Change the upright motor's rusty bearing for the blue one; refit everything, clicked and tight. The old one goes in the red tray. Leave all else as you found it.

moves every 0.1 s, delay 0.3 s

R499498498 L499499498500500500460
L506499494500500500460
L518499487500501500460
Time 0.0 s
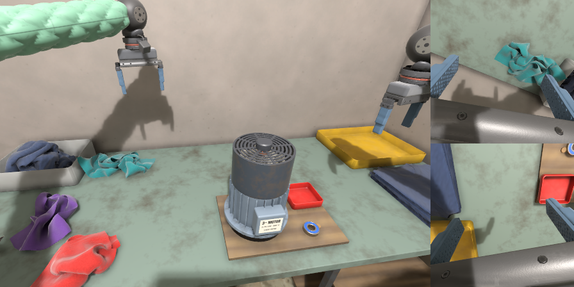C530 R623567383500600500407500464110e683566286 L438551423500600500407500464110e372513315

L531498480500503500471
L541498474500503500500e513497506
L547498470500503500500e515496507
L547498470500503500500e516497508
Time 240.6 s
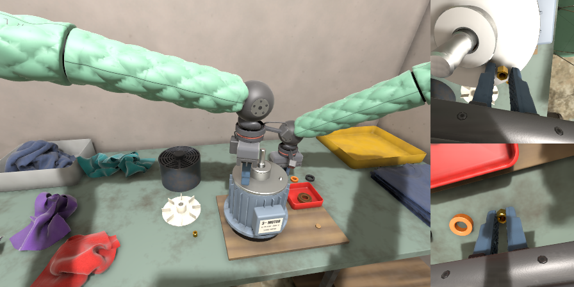C530 R565641414500600500401500487012e638509342 L518592358500600500480500402012e401503323

hold
L499498499500523499500
L499499499500546499500e495526510
L499499499500555500500
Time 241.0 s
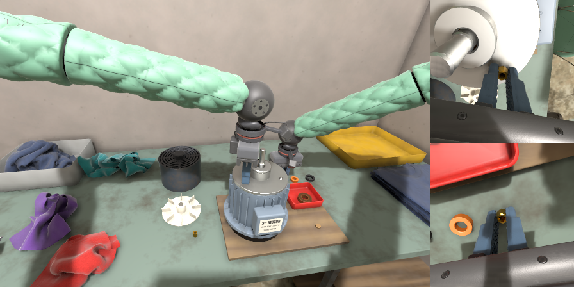C530 R565641414500600500401500487012e638509342 L518592358500600500480500402012e401503323

L499499499500556500500
L500499499500556499500e497527509
L500499499500556500500
L500499499500556500500
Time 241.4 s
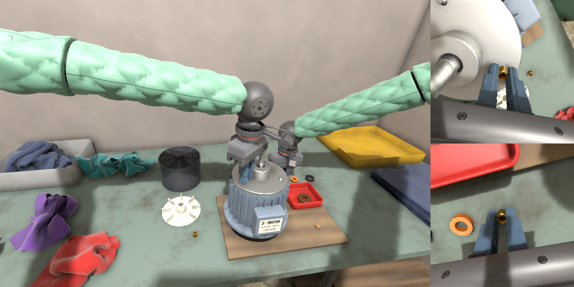C530 R564641414500600500401500487012e638509342 L518593358500600500420500441012e398513326

L500499499500557500500e499525508
L499499499500556500500
L499499499500557500500e500522506
L500499499500556500500
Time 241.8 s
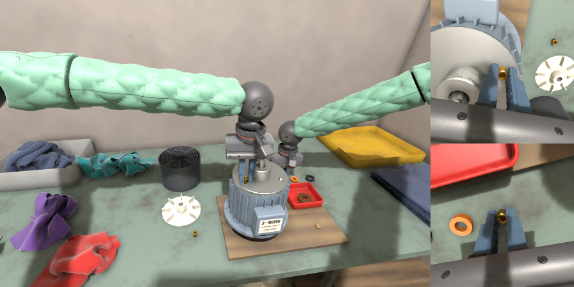C530 R565641414500600500401500487012e638509342 L518593358500600500402500518012e396521329

L500499499500555500500e500519505
L500499499500556500500
L500499499500556500500
L500499498500556500500e503519505
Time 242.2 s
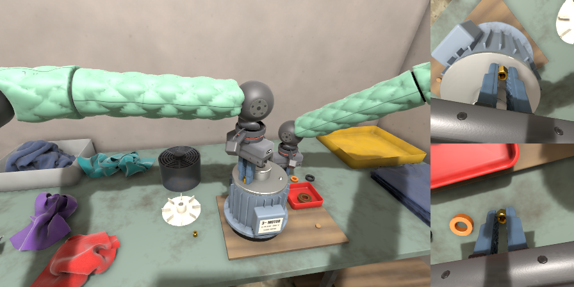C530 R565641414500600500401500487012e638509342 L518593358500600500447500585012e395528330

L500499498500555500500
L500499498500555500500e503516504
L500499498500556500500
L500499498500557500500e502514503
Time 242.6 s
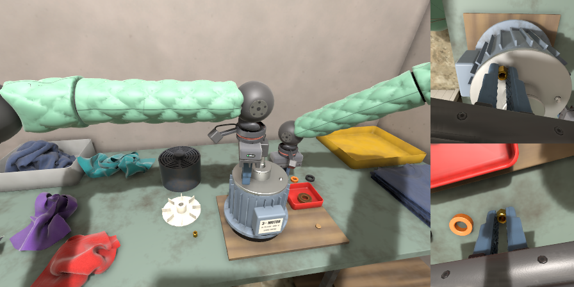C530 R565641414500600500401500487012e638509342 L518593358500600500527500596012e395535331

L500499498500557500500
L500499498500557500500
L500499498500556500500e502515503
L500499498500556500500
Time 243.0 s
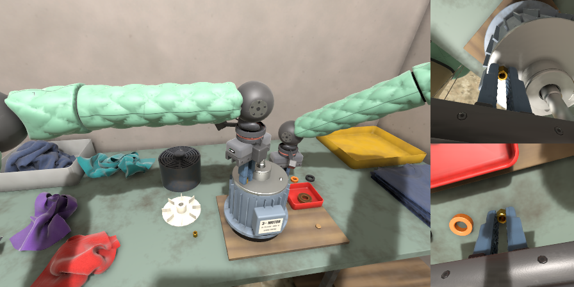C530 R565641414500600500401500487012e638509342 L518593358500600500584500555012e395538332

L500499498500555500500
L499499498500554500500e503510502
L499499498500550500510
L499499498500532500509
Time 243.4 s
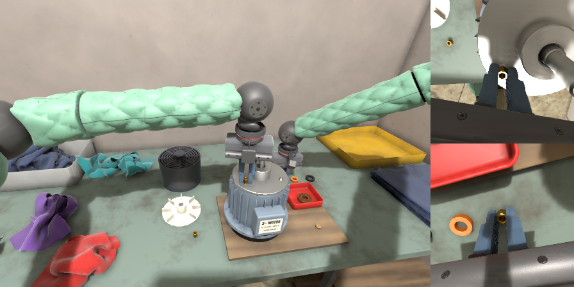C530 R565641414500600500401500487012e638509342 L518593358500600500594500466012e395544333

hold
L500498499500502500500
L500498499
hold
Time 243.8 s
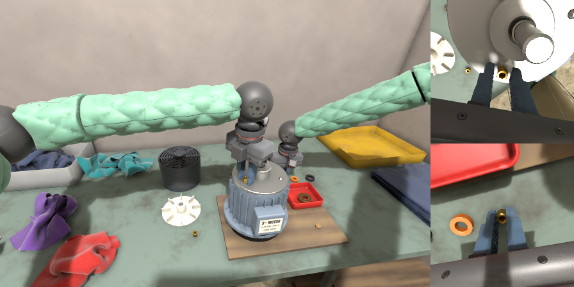C530 R565640414500600500401500487012e638509342 L518593358500600500567500426021e395545333

hold
L499499498500477500500
L499499498500454500500
L499498499500444500500e502493500
L500498499500445500500
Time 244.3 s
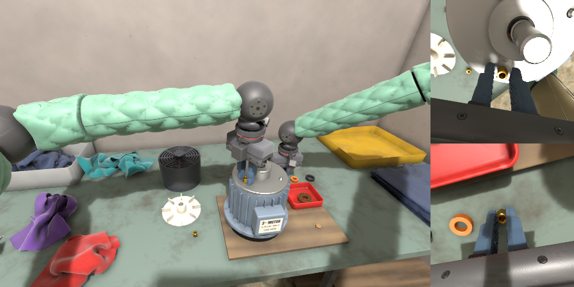C530 R565640414500600500401500487012e638509342 L518593358500600500569500428021e395545333

L500498499500443500500
L500499498500444500500e502494500
L499498498500445500500
L499498498500445500500
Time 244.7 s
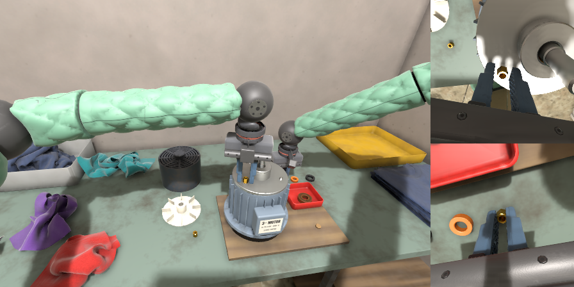C530 R565641414500600500401500487012e638509342 L518593358500600500600500501021e395542333

L499498499500445500500e503493500
L499498499500443500500
L499498499500443500500e503489499
L500499498500443500500
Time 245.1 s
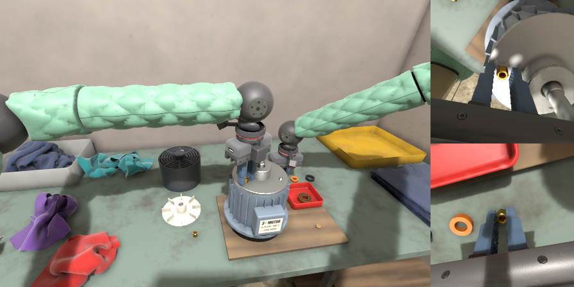C530 R565641414500600500401500487012e638509342 L518593358500600500568500573021e395537332

L500498499500444500500
L499499498500444500500e506491500
L499499498500444500500
L500498498500445500500e505488499
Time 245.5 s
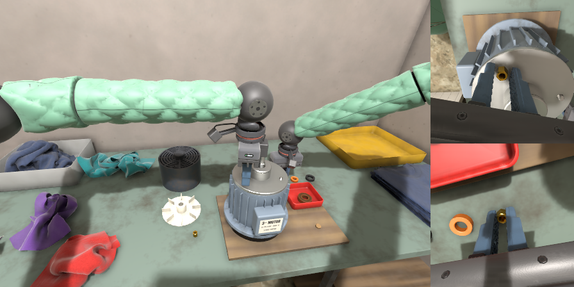C530 R565640414500600500401500487012e638509342 L518593358500600500492500600021e395531331

L500498499500444500500
L499498499500444500500e505486498
L499498498500443500500
L499498498500443500500
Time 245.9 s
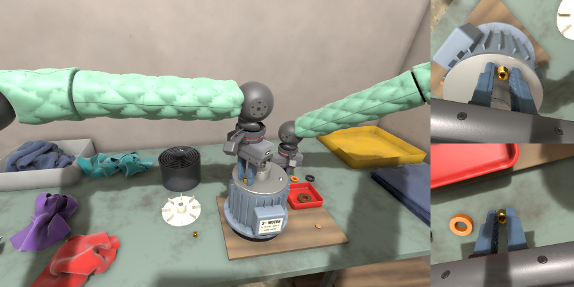C530 R565641414500600500401500487012e638509342 L518593358500600500428500570021e396527330

L500499498500443500500e507487498
L500499499501444500500
L499498499501444500500e508484497
L500498498500446499500
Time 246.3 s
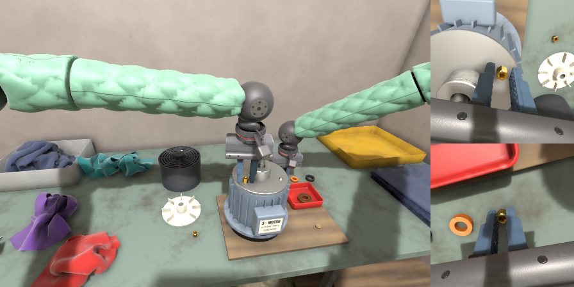C530 R565641414500600500401500487012e638509342 L518593358500600500401500485021e397517328

L499498498500451499500e508486497
L499498499500460500500
L499498499500476500500
hold
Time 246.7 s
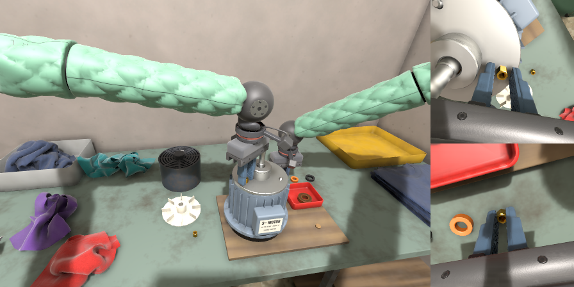C530 R565641414500600500401500487012e638509342 L518593358500600500443500418021e399509325

hold
L499499499500500500479
hold
hold
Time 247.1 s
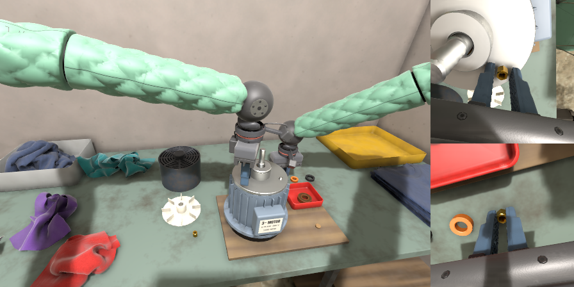C530 R564641414500600500401500487012e638509342 L518593358500600500470500405021e400506324

L500498498
hold
hold
hold
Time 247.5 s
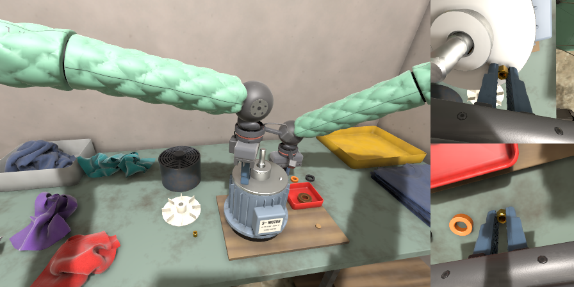C530 R565641414500600500401500487012e638509342 L518593358500600500470500405012e400506324

hold
L500498498500523500500
L500498498500546500500e497524509
L500498498500557500500
L500498498500557500500e496526509
L500498498500556500500
L500498498500557500500e499525508
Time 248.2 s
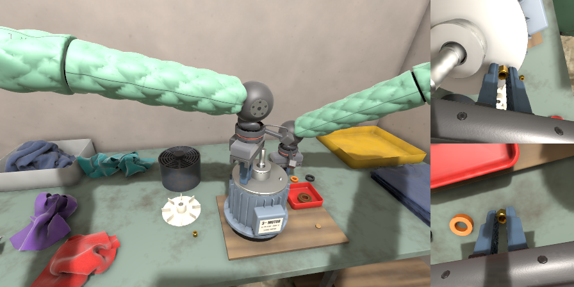C530 R565640414500600500401500487012e638509342 L518593358500600500433500425012e398512326

L500498498500557500500
L500498498499556500500e500523507
L499498498499556500500
L499498498500557500500e500522506
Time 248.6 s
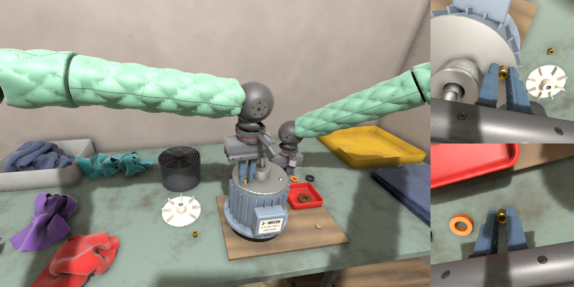C530 R565641413500600500401500487012e638509342 L518593358500600501401500489012e397519328

L499498498500556500500
L499498498500555500500e501519505
L499498498500557500500
L499498498500556500500e503519505
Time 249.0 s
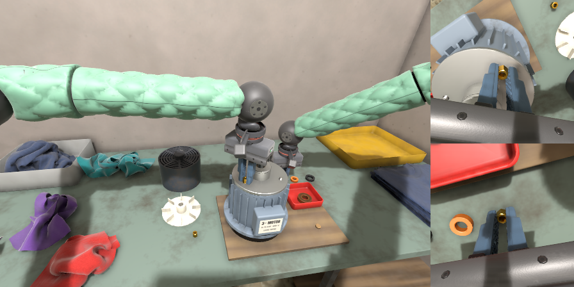C530 R564641413500600500401500487012e638509342 L518593358500600500431500572012e395528330

L499498498500556500500
L499498498500556500500e503516504
L499498499500556500500
L499498499500556500500e504516504
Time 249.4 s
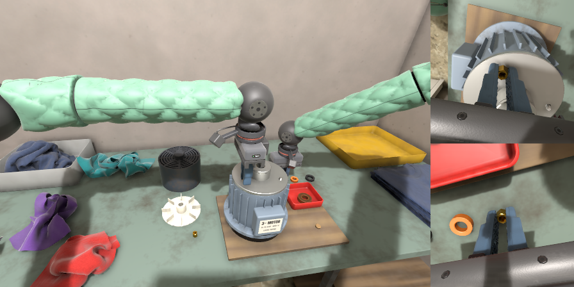C530 R564641413500600500401500487012e638509342 L518593358500600500506500600012e395535331

L499498499500555500500
L499498499500555500500e504512503
L499498499500556500500
L499498499500556500500
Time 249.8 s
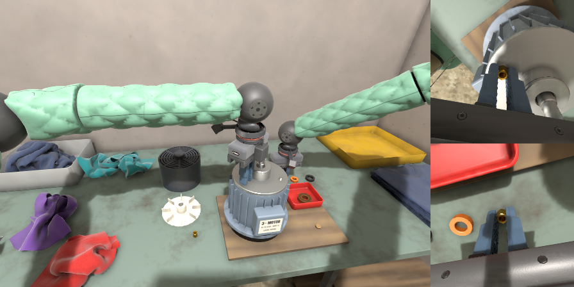C530 R564641414500600500401500487012e638509342 L518593358500600500578500563012e394540332

L499498499500556500500e505512503
L500498499500556500500
L500498499500556500500e503509502
L500498499500550500510
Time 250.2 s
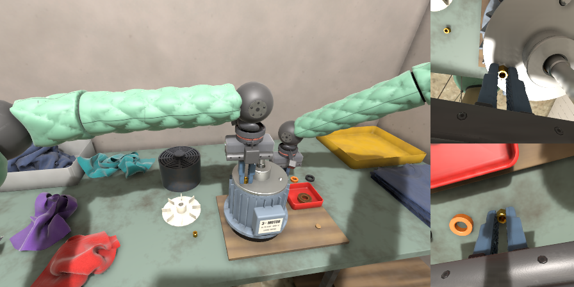C530 R565641414500600500401500487012e638509342 L518593358500600500599500487012e395544333

L500498499500533500509
hold
hold
hold
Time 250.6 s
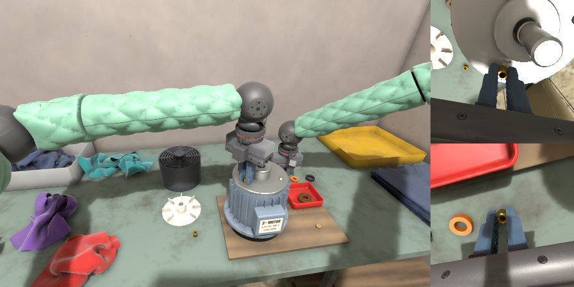C530 R565640414500600500401500487012e638509342 L518593358500600500562500422014e395546333

hold
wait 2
L499499498501478500500
L499499498501455500500e501496500
L500498499500445500500
